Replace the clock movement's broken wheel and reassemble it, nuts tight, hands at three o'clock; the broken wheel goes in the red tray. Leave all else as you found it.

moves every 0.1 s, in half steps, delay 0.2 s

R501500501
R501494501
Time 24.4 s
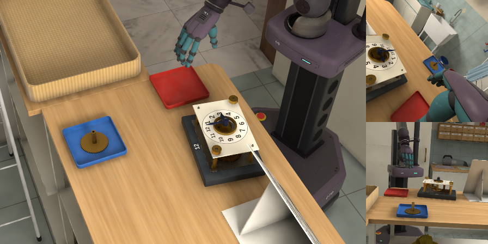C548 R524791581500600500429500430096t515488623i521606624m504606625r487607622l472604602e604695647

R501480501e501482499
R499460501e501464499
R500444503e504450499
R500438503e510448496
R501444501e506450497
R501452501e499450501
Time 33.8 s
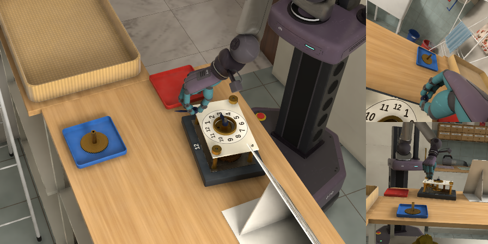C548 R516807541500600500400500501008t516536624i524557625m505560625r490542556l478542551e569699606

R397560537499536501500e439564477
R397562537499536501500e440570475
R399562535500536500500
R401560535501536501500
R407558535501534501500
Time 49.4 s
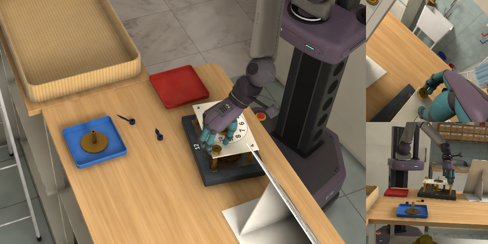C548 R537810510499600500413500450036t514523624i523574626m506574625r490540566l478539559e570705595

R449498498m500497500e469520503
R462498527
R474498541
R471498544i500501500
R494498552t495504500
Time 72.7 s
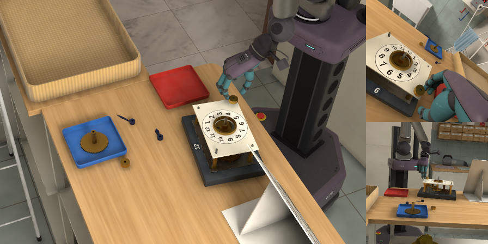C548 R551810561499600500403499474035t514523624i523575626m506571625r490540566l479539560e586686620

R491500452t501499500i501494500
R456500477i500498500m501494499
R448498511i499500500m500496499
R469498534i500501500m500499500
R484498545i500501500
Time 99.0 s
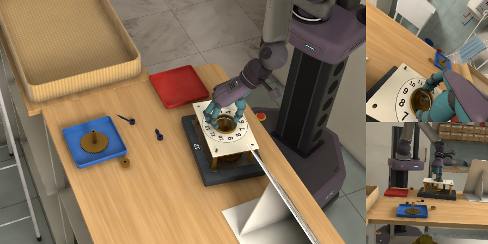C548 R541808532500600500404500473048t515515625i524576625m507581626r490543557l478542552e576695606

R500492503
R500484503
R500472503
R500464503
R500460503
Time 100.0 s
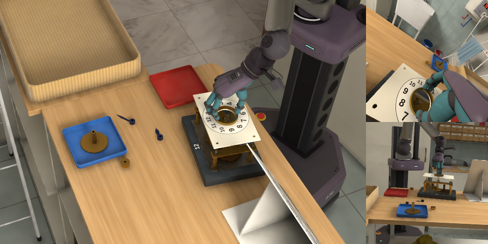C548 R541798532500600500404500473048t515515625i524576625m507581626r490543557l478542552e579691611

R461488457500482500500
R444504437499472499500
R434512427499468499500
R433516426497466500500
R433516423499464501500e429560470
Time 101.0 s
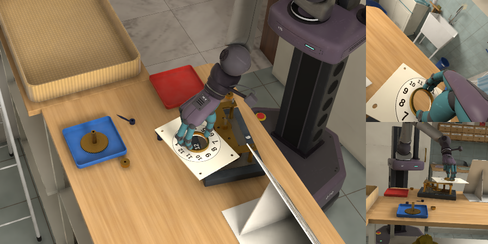C548 R518801505500600500422500437048t515515625i524576626m507581626r490543557l478542552e557711602

R446560438496464501500
R448568444496464501500
R453572445499466501500
R460578452499470501500
R470582462499478501500
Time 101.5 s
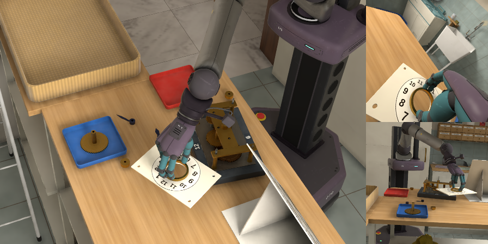C548 R505816489500600500444500417048t515515625i524576626m507581626r490543557l478542552e545734595

R481576479497486500500e486590478
R491564492e491564486
R500546500e496538493
R500528503e500522494
R501512501e501512496
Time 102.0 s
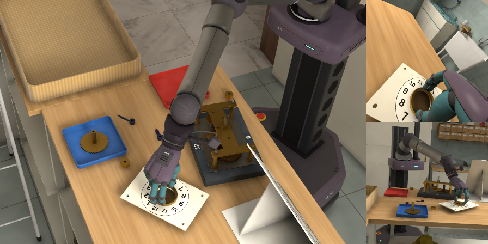C548 R502832485501600499451499413048t515515625i524576626m507581626r490543557l478542552e541751591

Re500510497
hold
hold
Rr500500499l500500499
R501498504t502527494i498489498m499486497r500499500l501500500
Rt501514498i499497499m499493498r500499502l500500502
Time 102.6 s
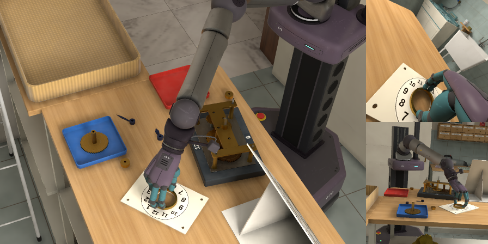C548 R502833485500600499451499413048t515515624i524576625m507581626r490543556l478542551e541753591

Rt501500500i500505500m500501500r500499505l501497505
Rt501495500i500507500m500503500r500498508l500498504
Rt501494500i500507500
R501500501t500494500i500503500r500499504l500500502
hold
Rt500499500
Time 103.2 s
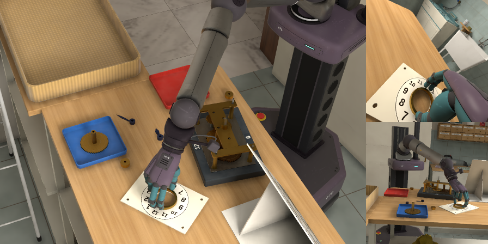C548 R502833485500600499451499413058t515510624i524584625m506583626r490540565l478539556e541753591

R500488503t500501500l500500502
R500474503
R504452507500502500500
R511434514500506500500l501500501
R527422532500516500500
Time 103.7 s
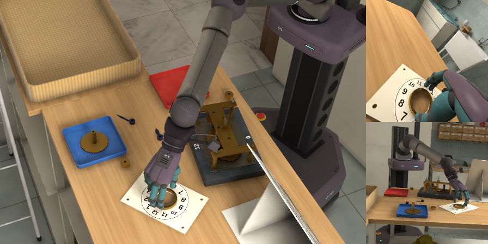C548 R502830485500600499451499413059t515510624i524583625m506584626r490540566l478539559e541750591

R546422556500528500500
R559424574500536500500e544358535
R565428583500542500500e560362533
R567430585501542499500
R570432585503544500500
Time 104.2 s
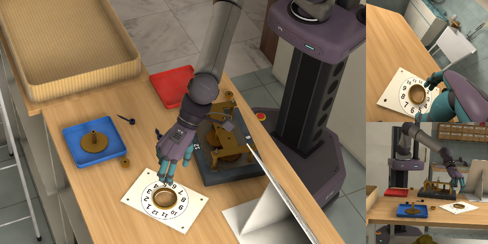C548 R511813497500600498434499425059t515510624i524583625m506584626r490540566l479539559e549724598

R570436588503544500500
R572440590503544500500
R573446591501542499500e575422540
R576452591501542499500e573432543
R576468591501540499500e566444539
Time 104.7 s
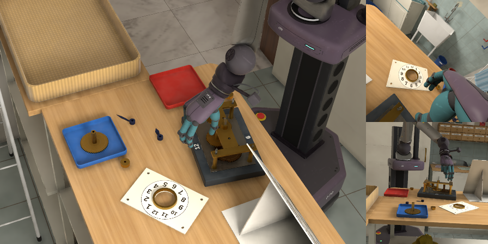C548 R526800516499600499413499450059t515510624i524583625m506584626r490540566l479539559e567700605

R575488590501538499500
R559528569501528499500
R533570541
R513590515
R503586503
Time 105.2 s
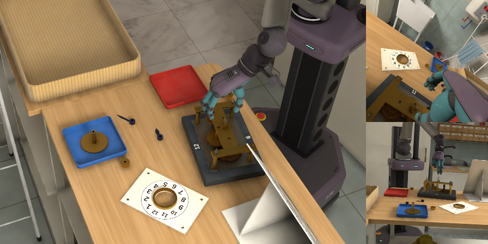C548 R540800532499600499404499473059t515510624i524583625m506584626r490540566l479539559e578692610

R501562501
R503544503
R501526504
hold
hold
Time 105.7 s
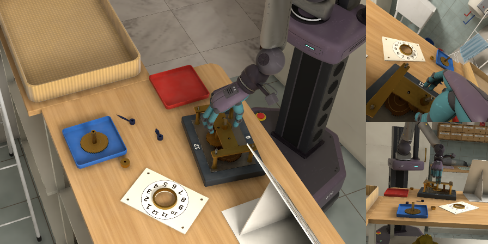C548 R540815533500600499404500474059t515510624i524583625m506584626r490540566l479539559e575697602

hold
hold
hold
R499498501
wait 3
Rt500505500i500495500m500495500
hold
Rt500505500i500495500m500495500
Rt500504500i500495500m500494500
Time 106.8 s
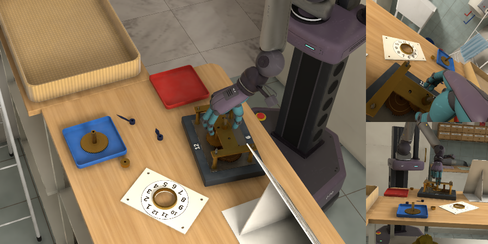C548 R540815532500600499404500473051t515513624i524580625m506580626r490540566l479539559e575698602

Rt500504500i500495500m500494500
Rt500504500i500495500m500494500
Rt500504500i500495500m500494500
Rt499500500i500499500m500499499
R500498503t500511498i499495499m500494498r500500499l500500499
Rt502523495i499490498m500489496r500500497l500500497
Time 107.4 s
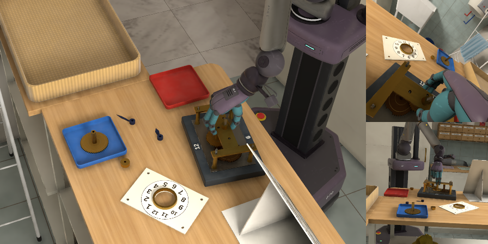C548 R540815532500600499404500473039t515519624i523573625m506573626r490540565l479539559e575698602

Rt503529492i499486497m500486495
R500496503r500500497l501500497
R500492503t502529492i498485496m499484495r500500497
R500488503r500500497l501501498
R500484503r500500497l500500498
hold
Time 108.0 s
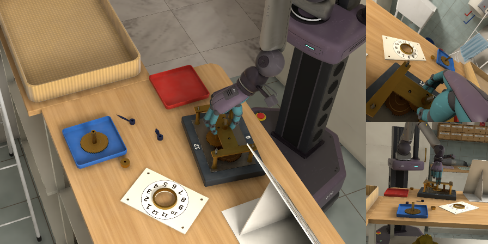C548 R540814532500600500404500473037t515520624i523572625m506572625r490540560l479540555e575697602

R500490503r500501497l500500498
hold
R499492501
Ri499486497r499501499l500501499
hold
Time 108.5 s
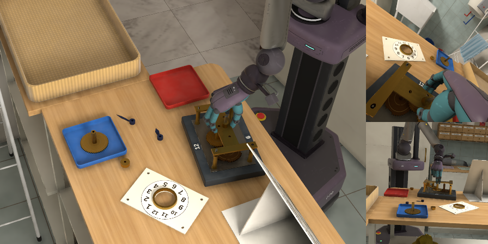C548 R540813532500600499404500473037t515520624i523572625m506572626r491541557l479540552e576697603

R500492503
R500482503r500501499l500501499
R500470503e499492516
R500462503
R500458503
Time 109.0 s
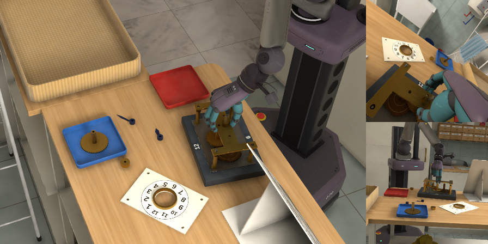C548 R540811532500600500404500473037t515520624i523572625m506572626r490542556l478542551e576696604

R497456500
R490458490501496499500
R468470464503484500500
R445488436503472500500
R428502413501464501500
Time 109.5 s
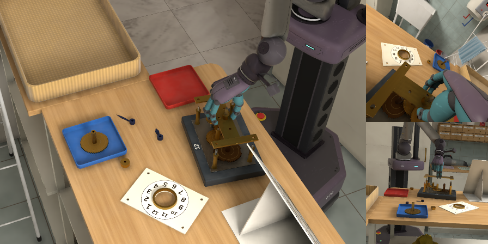C548 R538803530500600500404500471037t515520624i523572625m506572626r490542556l478542551e576694608

R420510405501460501500e426564467
R420522405500458503500e420578464
R423538408500456503500
R424550409500456503500
R427556409500456503500
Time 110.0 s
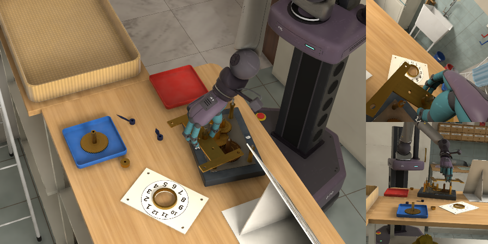C548 R522807510499600503417501444037t515520624i523572625m506572626r490542556l478542551e561708600

R427558412500456503500
R427560412500456503500
R428560413499456501500
R434562422500460500500
R453562445499472501500
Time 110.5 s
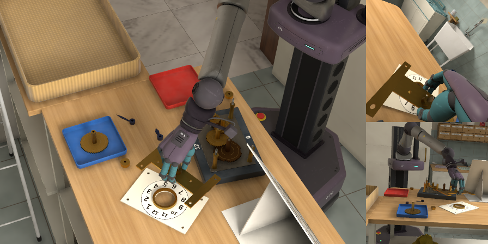C548 R504822487497600504443501418037t515520624i523572625m506572626r490542556l478542551e546737591

R471558469499484501500
R490542487
R499528496
hold
hold
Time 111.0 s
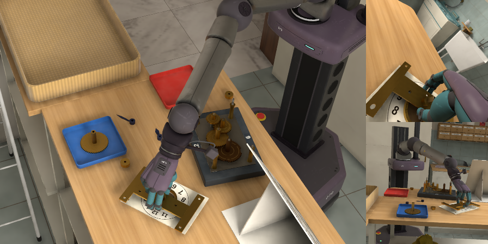C548 R499833482496600503452501412037t515520624i523572625m506572626r490542556l478542551e546757584

hold
hold
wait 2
R501496504
hold
hold
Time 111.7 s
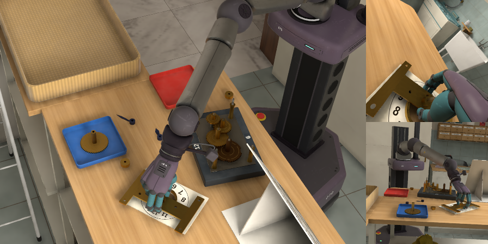C548 R499834481496600503452501412037t515520624i523572625m506572626r490542556l478542551e546757584

Rt502528492m500486495r500501500
R503498503t501514497i500493499m500493498
R503496503t500499500i500501500m499500500r500499500
Rt500498500i500502500m500502500r500499500
Rt500496500i500504500m500504500
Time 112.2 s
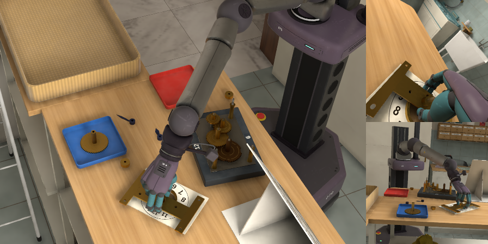C548 R499834481496600503452500413039t515518624i524572626m506573626r490543556l478542551e546757584

Rt500491500i500511500m500511500r500499502l500499502
R500496503i500509500r500499503l500499503
R500484503t500496500i500505500m500505500r500499507l501497504e497504503
R500468503l501499505
R500442503t500501500
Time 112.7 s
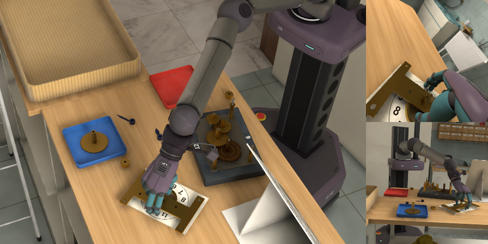C548 R499833481496600503452501412059t515509625i524583626m506583626r490541560l478540554e546757584

R501420507r500500502l500500503
R512408522500506500500m500500499r500500502
R523412545500514500500r500500502l500500502
R542434574499524499500
R552458598499534499500e515366565
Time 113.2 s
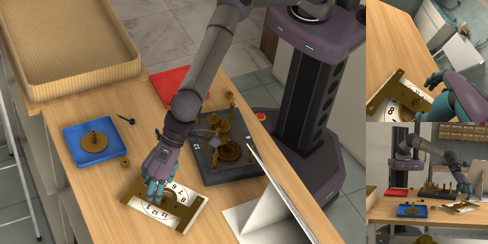C548 R501817484496600503449500414058t515510625i524583626m506583625r490540565l479539559e545744589

R559476614499538499500e533368560
R561482618499540499500e549376550
R561482618497540497500
R562482617499542496500
R562482617500542497500
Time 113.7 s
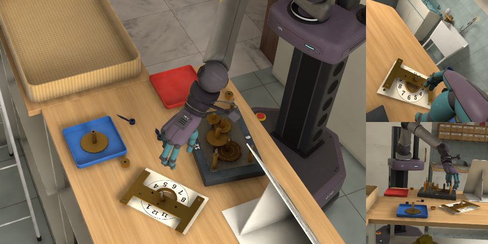C548 R513811507497600501427499431058t515510625i524583626m506583625r490540566l478539559e553715602

R564482615500540497500e574420536
R562480614499540499500e571430539
R561482615499540499500e568438542
R561486612499540499500e567446540
R559494605500538497500
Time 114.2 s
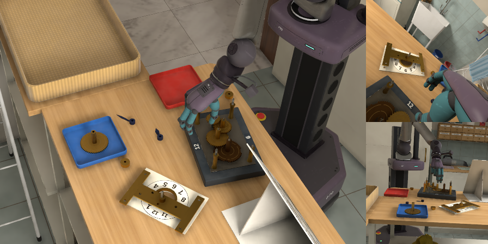C548 R526807532499600500410499457058t515510625i524583626m506583625r490540566l478539559e570696611

R542516574501526499500
R522538541
R507538513
hold
hold
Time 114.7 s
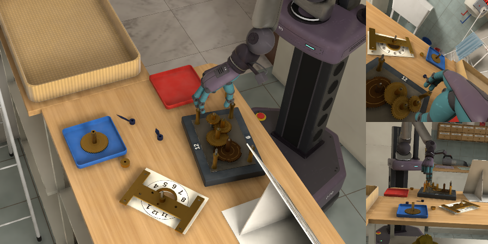C548 R534811547500600500404500473058t515510625i524583626m506583625r490540566l478539559e576692613

hold
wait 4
R499500501
hold
hold
hold
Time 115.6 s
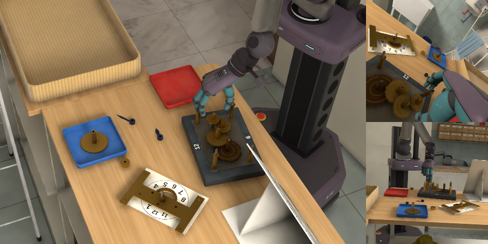C548 R534812547500600500404500473058t515510625i524583626m506583625r490540566l478539559e576692612

R501504501t500506500i500494500m500494500
R501512501t500512500i500488500m500488500
R501518501t500511500i500488500m500488500
R500518503t500511500m500489500
R500518503t500503500i500494500m500495500
R500518503t500504500m500497500
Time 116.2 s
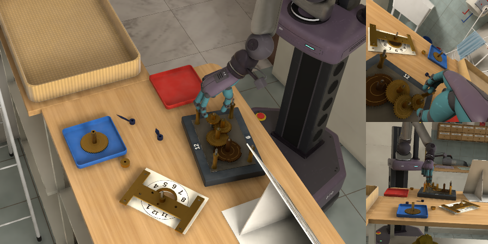C548 R534814547500600500404500473035t515521625i524571626m506571625r490540566l478539559e575694610

R501518501t500503499i500497499m500498500
R500516500t501512497i499494498m500494498r500500498l501500498
R501510501t500501500i500500499m501500500r500500501l501500500
Ri500502501m500502501r500500501
R500500503m500503501l500500501
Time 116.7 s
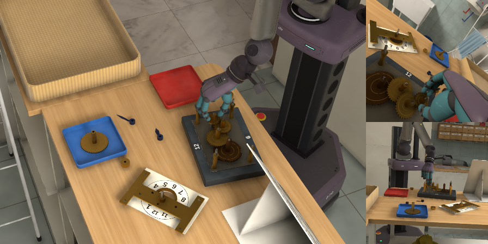C548 R534818547500600500404500473017t516531623i523563624m506564624r490540565l479539559e573695608

R500500503
hold
Rt500506500i500494500m500495500
hold
Rt500506500i500494500m500495500
Rt500499500i500498500m500495500
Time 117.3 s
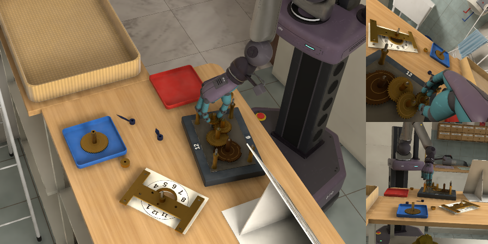C548 R534818547500600500404500473017t515531625i524563626m506563625r490540566l479539560e573696608

Rm500495500
Ri500499499m500495500
Rm500495500
Rm500495500
Rt500503499i500498499m500499499
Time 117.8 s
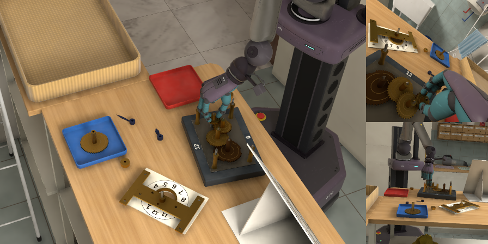C548 R534818547500600500404500473013t515530625i524561625m506555626r490540566l479539560e573696608

Rt501508498i499496499m500498498r500500499l500500499
Rt501511497i499495499m500496497r500500497l500500497
Rt500505499i500498500m500497499
Rt499503499r500500497l501500497
R499496501r500500497
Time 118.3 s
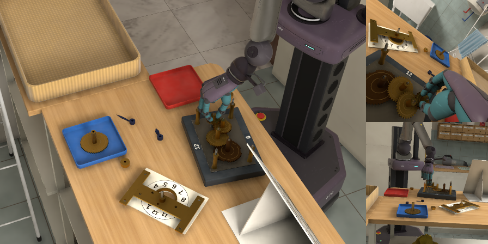C548 R534819547500600500404500473007t516534624i523557625m507555625r490540564l479539557e573696608

R499490501l500500498
R501478501i500499500m500496498r500501498l500501498
R501464501
R501452501t500505499r499501498l500501499
R500444503t500506499m499496498l500501499
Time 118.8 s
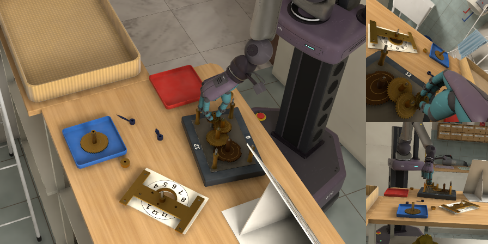C548 R534816547500600500404500473008t515533624i524557625m507555625r491541560l479540554e575694609

R500446511t500505499r500501498l500501499
R502456527t500503500m499497499r500501499l500500499
R505486558t500504499i499498499m500496498
R508516586t500506498r500501499e517482534
R511550600t499507498i499497499m500496498l500500499e502492518
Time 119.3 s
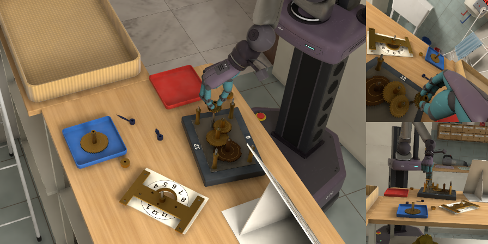C548 R535806550500600500404500473006t516534624i524557625m506554625r490542558l478541553e580689617

R511570597t499508498m500495498r500501498e483506503
R511584586t499509497l500501499
R508588575t500510497i499496499m499494497
R508580552m499494497
R505566530t500509497i499495498
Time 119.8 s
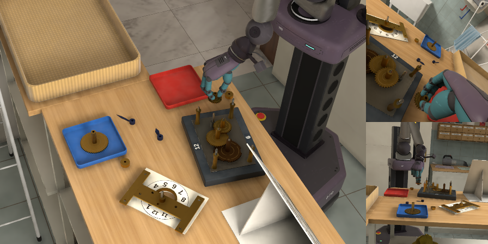C548 R537821570500600500404500473005t515536624i523557625m506554625r490543556l478542551e576690618

R503546511
R501530504
R501516501
hold
hold
